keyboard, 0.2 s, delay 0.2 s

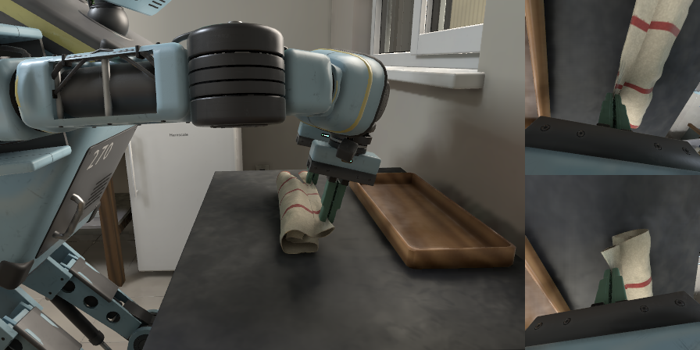R 108 261 659, -24 97 0, -97 -24 1, 2. L 109 261 888, -24 97 0, -97 -24 1, 2. Base. Camera 309, -1 27 96, 100 2 0

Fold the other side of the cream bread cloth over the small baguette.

R> a1 f4 L> a1 f4 w1
